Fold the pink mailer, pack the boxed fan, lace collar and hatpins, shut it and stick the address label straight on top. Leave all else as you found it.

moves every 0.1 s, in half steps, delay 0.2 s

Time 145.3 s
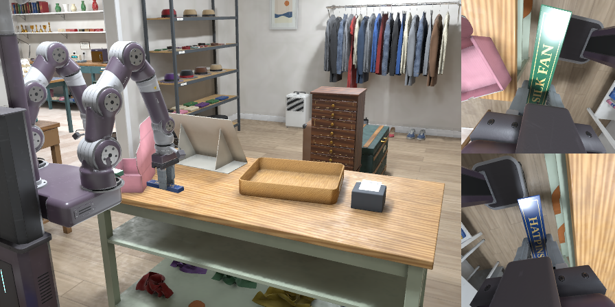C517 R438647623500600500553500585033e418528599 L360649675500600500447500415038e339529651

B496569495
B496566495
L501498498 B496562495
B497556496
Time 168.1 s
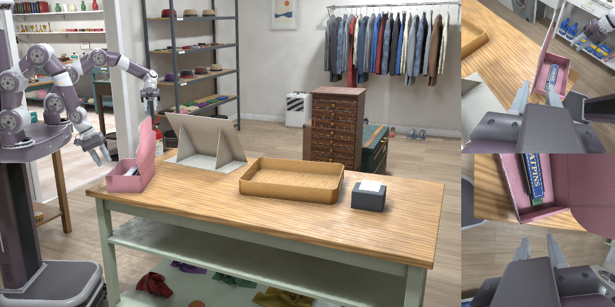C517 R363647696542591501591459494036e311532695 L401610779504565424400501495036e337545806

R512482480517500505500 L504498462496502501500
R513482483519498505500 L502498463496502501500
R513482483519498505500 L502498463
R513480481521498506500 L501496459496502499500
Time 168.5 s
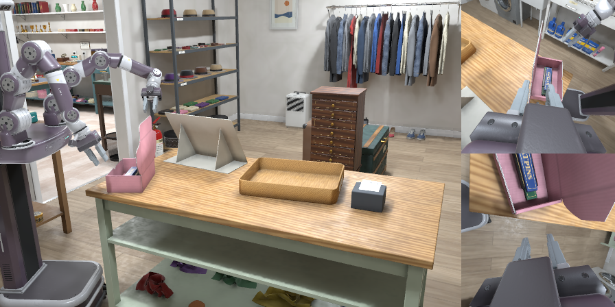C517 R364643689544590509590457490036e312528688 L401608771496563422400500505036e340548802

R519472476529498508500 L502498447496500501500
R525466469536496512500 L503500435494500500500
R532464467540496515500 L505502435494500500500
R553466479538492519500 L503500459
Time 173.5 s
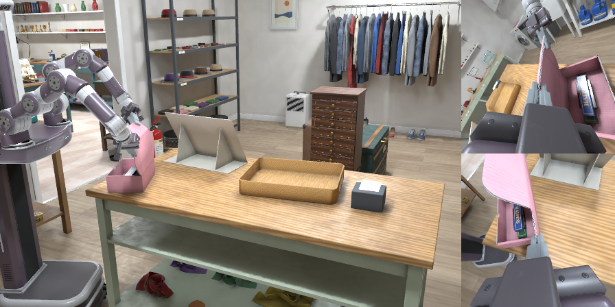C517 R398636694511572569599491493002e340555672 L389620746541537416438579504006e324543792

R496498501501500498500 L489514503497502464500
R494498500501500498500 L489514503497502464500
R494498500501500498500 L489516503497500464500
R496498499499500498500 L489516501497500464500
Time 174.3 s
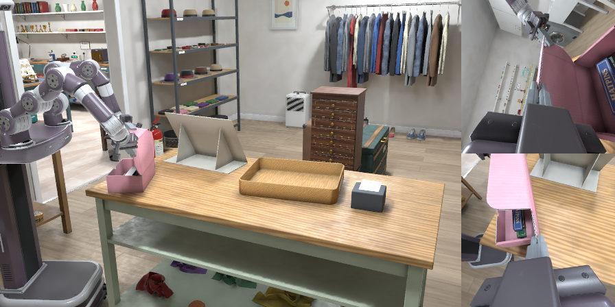C517 R397637694514571569599487493002e338553672 L385626746553507415488599501006e328557794

R494498500501502498500 L496516501497500464500
R494498500499502498500 L496516501497500464500
R496498501499500498500 L496516501497500464500
R496500499 L498514501497500464500
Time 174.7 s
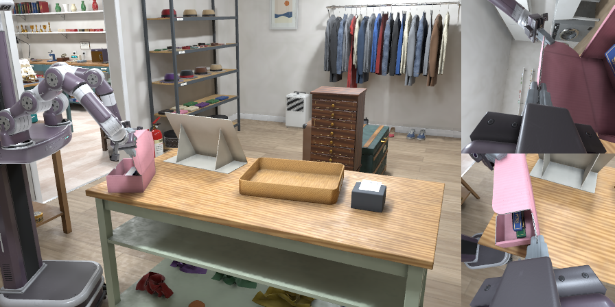C517 R396637694516571569599485493002e338552672 L385630747553491415515599499006e332568794

R496500499501500498500 L500514500497502464500
R496498501 L500514500498502462500
R496498501499500498500 L500514500498500462500
R496498501499500498500 L500512500497500466500
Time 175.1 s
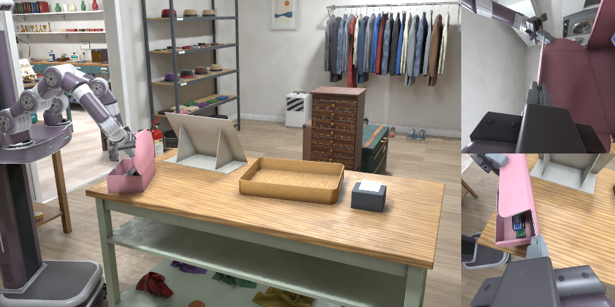C517 R396637694517571569598483493002e337552671 L385633747548476416541591498006e336580794

L499508502497502479500
L498502501498502491500
hold
hold
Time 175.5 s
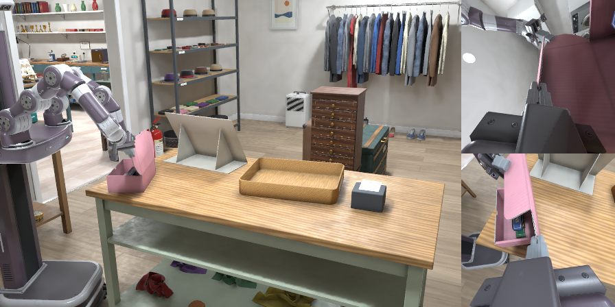C517 R396637694518570569598481493002e337551671 L385635747542466416558581497006e339590794

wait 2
R496498499
R494498498
hold
R498498499500500500500 L498498501498500499500
R498498499
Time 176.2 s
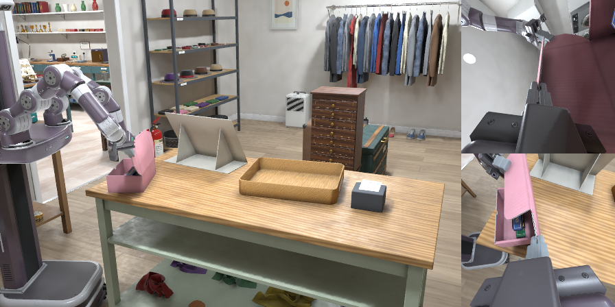C517 R395637694518571568598481493002e336551671 L385635746542466416558581497006e339590794

L498498501498500499530
hold
hold
hold
L492500506499500502500
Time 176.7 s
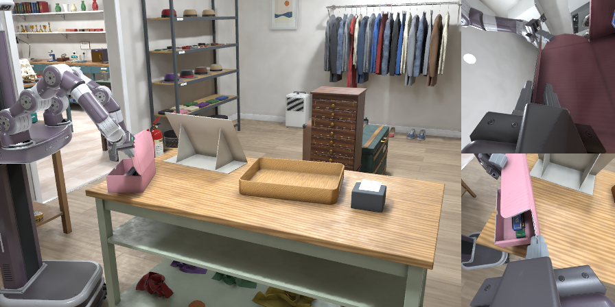C517 R395637694519570568598481493002e336551671 L385635746542466416558581496036e339590794

L471504531500500516500
L448508561502500532500
L447506575503500544500
L462502571504498553500
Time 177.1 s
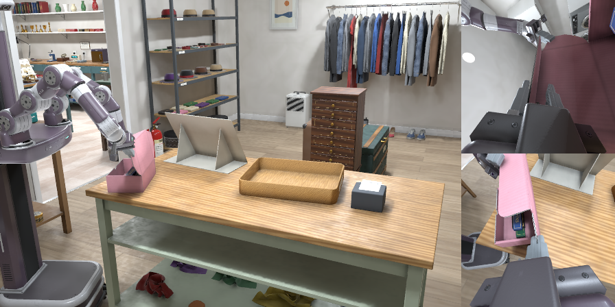C517 R395637693518571568598481493002e336551671 L383636749544468416555584496036e338589796

L491498556505496557500
L516494540507496560500
L530490533506496562500
L533490530508494564500
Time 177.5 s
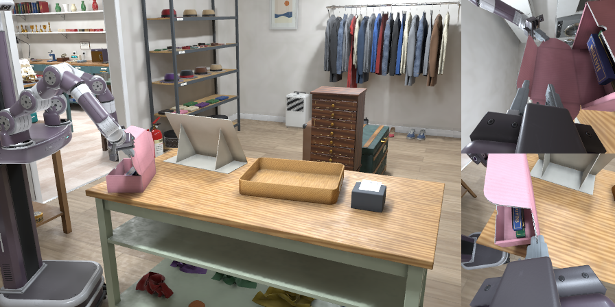C517 R395637693518570569598481493002e336551671 L376637763553488416521598500036e330577807

L533490530508492562500
L533490530508494562500
L531488531508494562500
L530488529508494562500
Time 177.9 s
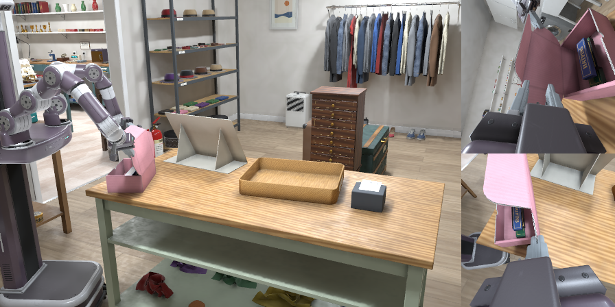C517 R395637693518570569598481493002e336551671 L383635769555518419476597505036e327561808

L530488529508492564500
L529488531508492564500
L527488532508492564500
L525488530508494562500
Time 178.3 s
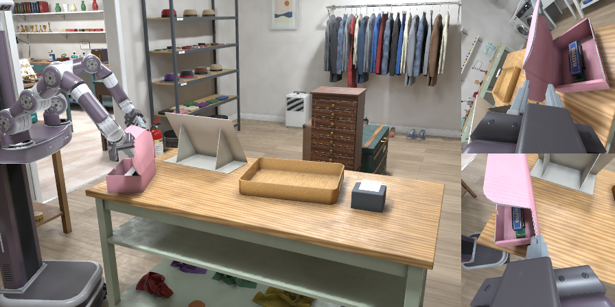C517 R395637693518570569598481493002e336551671 L389634775544545422436577508036e327550807

L526488528508494562500
L523492523507494560500
L516508500505494543500
L513526476502496523500
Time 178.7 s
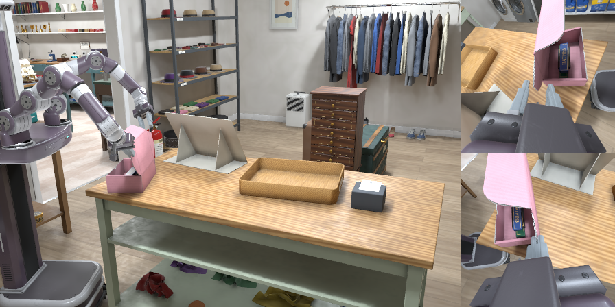C517 R395637693518570569598481493002e336551671 L395631781522565428409540509036e333548807

L506536462499498510500
L504536464499500502464
L500522477
hold
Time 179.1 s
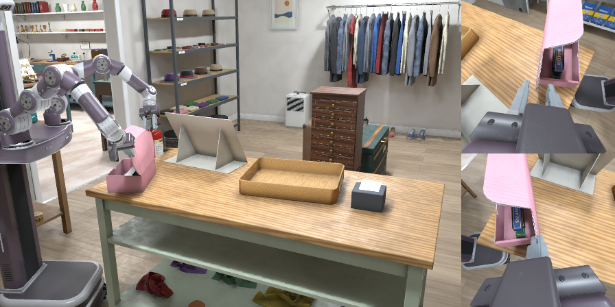C517 R395637694518570569598481493002e336551671 L399636779508571430402519507036e340553805

L496498499
hold
hold
L499500498501500498500
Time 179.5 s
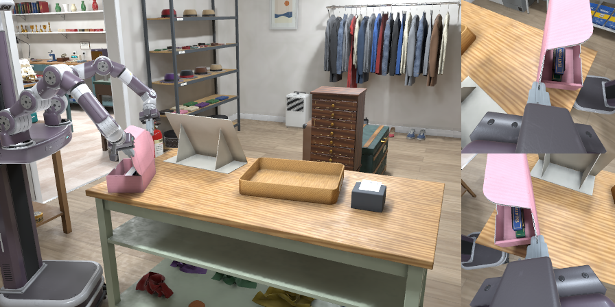C517 R395637694519570569598480493002e336551671 L399639776508571430402518507002e342554804

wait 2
R496498501502516501500 L495500497497484497500
R491500502506532502500 L491502495494470498500
R487502503506538502500 L489502495492464498500
R488502505508538502500 L491502495492462498500
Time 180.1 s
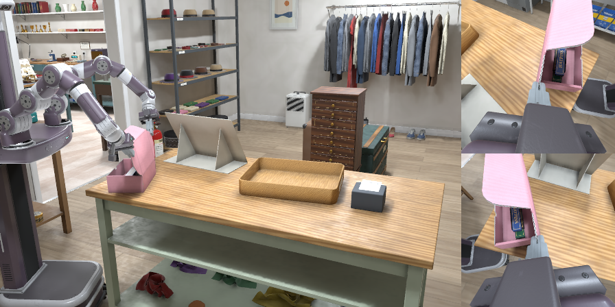C517 R395637693524569568597480486002e336550671 L399639776514570430402518499002e341553804

R490502508508538502500 L491502494492462498500
R492502508508538502500 L491502494492462500500
R491502510508538502500 L490500491494464500500
R491502510508538502500 L492500492494464498500
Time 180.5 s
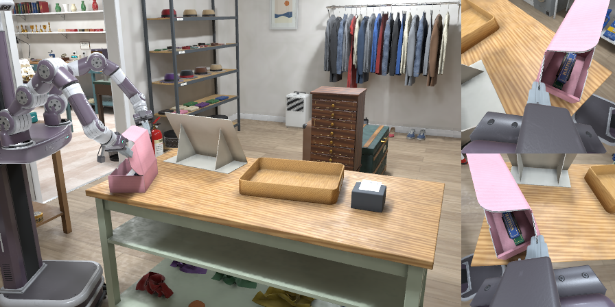C517 R393637694540566563591481462002e331545672 L397640775530566432405518475002e335549803

R491502510508538502500 L492502490492464498500
R493502511508536502500e495494511 L495502488492462498500e469498475
R495502511508536502500e498492524 L495502486494462500500
R494504513508538502500e499494527 L495502488494464500500
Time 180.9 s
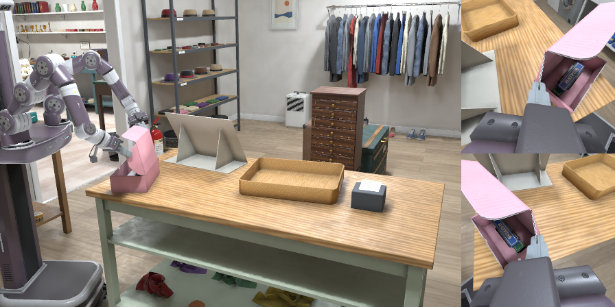C517 R392638696559562552574484435002e329541675 L396640773550563440417515446002e329547800

R494504515508538502500e502496532 L495502486492464498500
R494504515508536500500e504500532 L495502486493464496500
R494504513506536500500e505502536 L496502484493464496500
R496506514507536498500 L496502484491464495500
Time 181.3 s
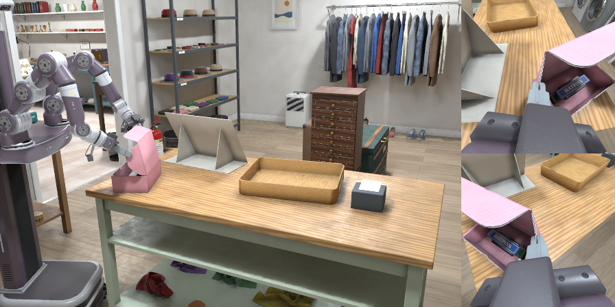C517 R392639698570559539556487418002e329540680 L395641771563561451432511427002e323546795

R496508515509534496500e510504525 L495504482491464494500e486510467
R494510515508534492500 L495506482490466489500
R494510515509534490500 L494506484489466489500e509512465
R494510515509534490500 L494506484490466489500e515512460
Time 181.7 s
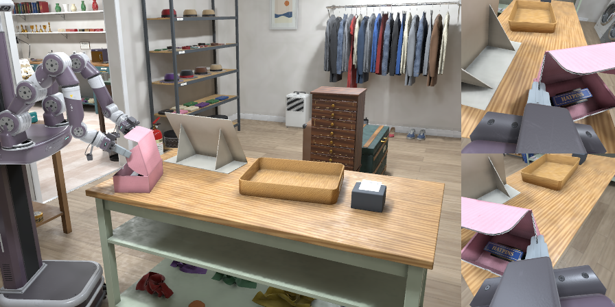C517 R391640701582554520529491405002e330541689 L394642767577555469458508410002e318548788

R496510514511534490500 L496506484489466489500
R496510514511532490500 L496508484489466489500
R498510514511534490500 L498506485486466490500
R500512515511532489500 L498508485487468488500
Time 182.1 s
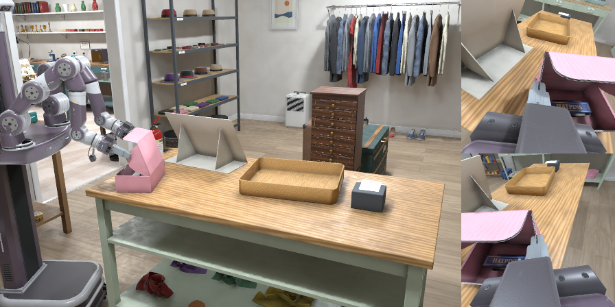C517 R391641704589546501503496400002e335546701 L393644763587547486482503402002e319552779

R500520508510522480500 L496516491489478478500
R497528503504512470500 L497524495494488469500
R494534498501504467500 L496532499497496466500
R493538496499502465500 L494534500497498464500
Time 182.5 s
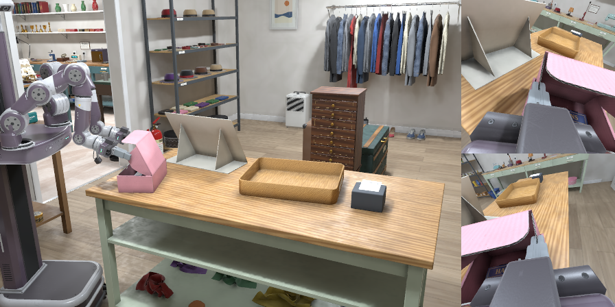C517 R391644706593534487484504401002e338554714 L393647761594534499500496400002e321558770

R493540496499502465500 L491536502497498464500
R490538497499502466500 L491536502497498466500
R492526498499502479500 L493524502497500479500
R495514497
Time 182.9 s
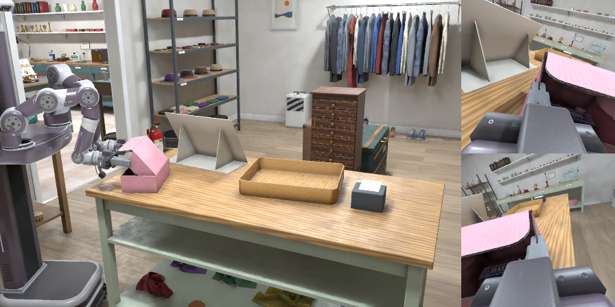C517 R390651706599508485485507401002e346578720 L392654760600508499500493400002e327578765

hold
R497504497
R497504497501502502514
hold
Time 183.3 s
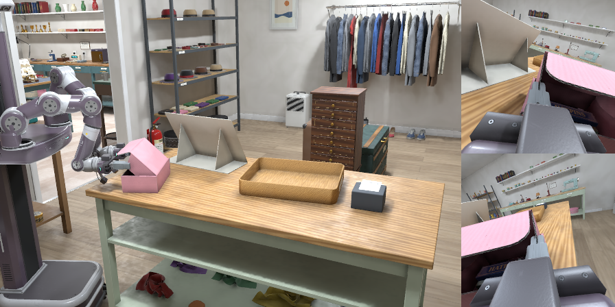C517 R390653706599500485485507401002e348588721 L392656760600501499499493400002e328587764

hold
hold
R494498500501498502500
R474494497503494505500 L498498499
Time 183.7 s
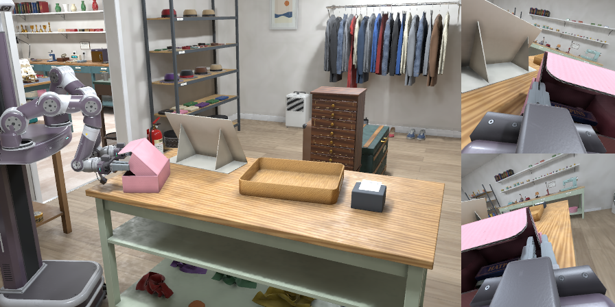C517 R389654706599501485485507401016e348588721 L392656760600502499499492400002e328586764

R453488489503488511500
R455480473507478521500
R473474455513468528500
R495470441517460536500
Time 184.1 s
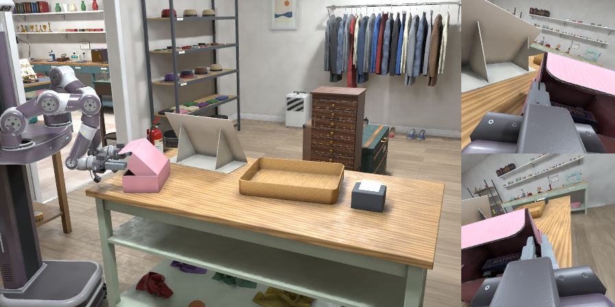C517 R383653705599508491490508401016e348586719 L392656760600502499499492400002e328587764

R512464439519452538500
R530466452517446538500
R544472468514444539500
R560482483514446541500
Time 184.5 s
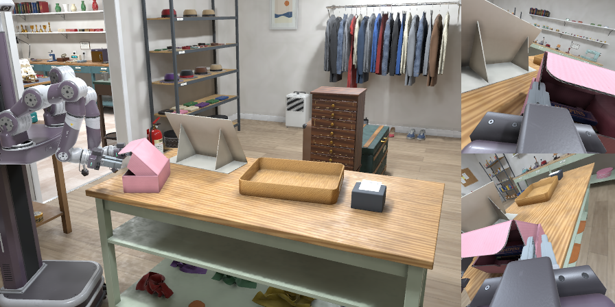C517 R384647693593531521515521403016e345566682 L392656760600502499499492400002e328587764

R573488489513448543500
R581490491513448545500
R579490492511450542500
R575492498510452540500
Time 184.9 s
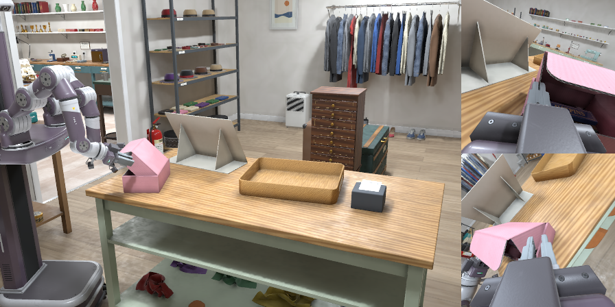C517 R397644690566550556541539417016e334551668 L392656760600502499499493400002e328587764

R569494506510456538540
R551502534510462534540
R535512570507470527540
R524520594505478518538 L498498501
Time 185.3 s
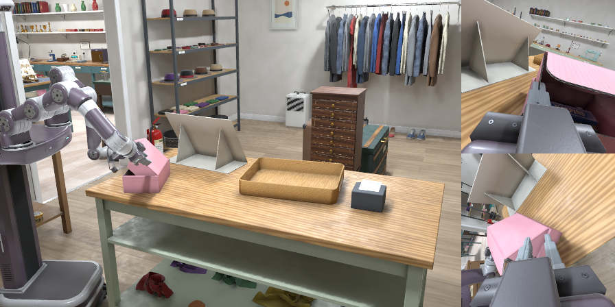C517 R413642690527558576552558437043e343566666 L392656760600502499499493400002e328586764

R515526597505486512500
R507530583504492507500
R500532562
R497536551
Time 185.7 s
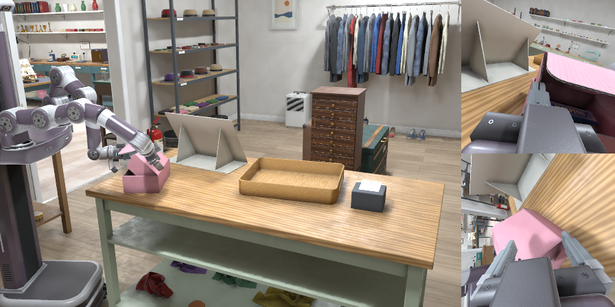C517 R418647707507558581552567447094e352585674 L392656760600502499499493400002e328586764

R494536546
R489528534
R483516516
R484508506
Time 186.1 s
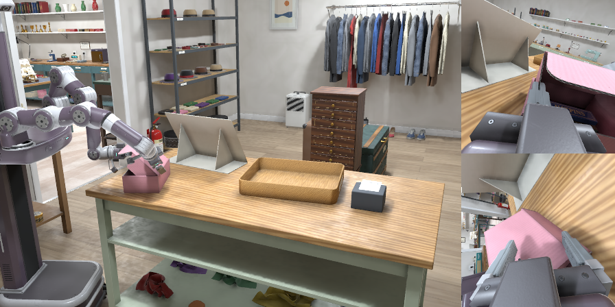C517 R417655718506558582552568448094e354590680 L392656760600502499499493400002e328587764

hold
hold
L500498500502498499514
hold
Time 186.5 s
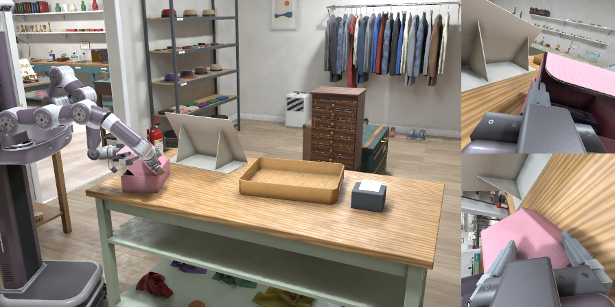C517 R416656719507558581553567448094e354588681 L391656760600502499499492400002e328586764

hold
Re500504500 L479494507500502500500e502494499
Re501504498 L455490515499504504500e499482502
Re501504498 L455480536500510506500e504466530
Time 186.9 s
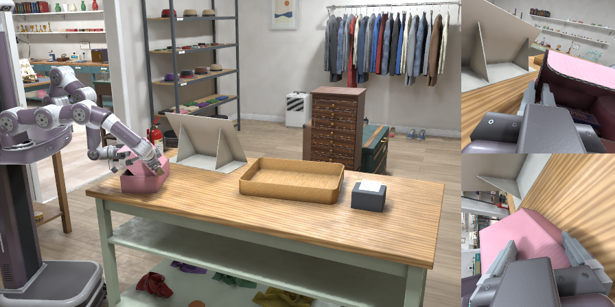C517 R416657719507557582552568448094e354588681 L392656760600502500500493400016e328587764

L476468558500514508500
L503454573501518513500
L519440574500520516484
L524420550499524518500
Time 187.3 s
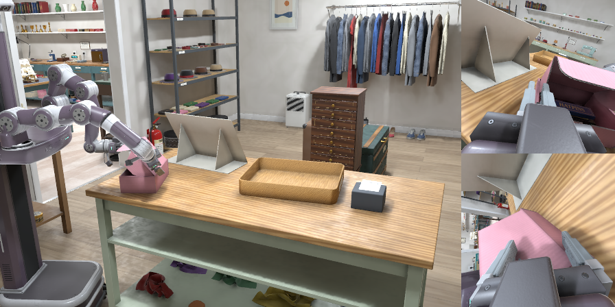C517 R416657719507557582552568448094e354588681 L385651769599508492492492401016e329580770

L516404517498528522500
L509400482500532525500
Re500504500 L504406454500534525500e444384510
L499438425500530523500
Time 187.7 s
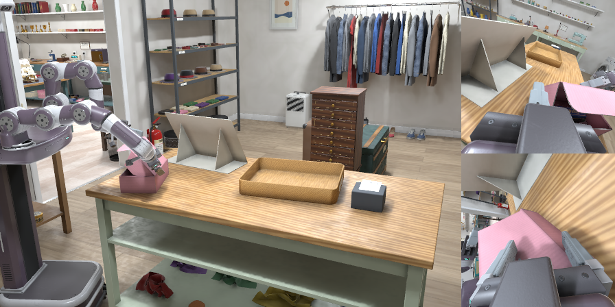C517 R416657719507557582552568448094e354588681 L389635776594522474476488404000e324558790

L494474401499526518500
L490496385500522516500
L486502382498520514500
L485502380498520514500
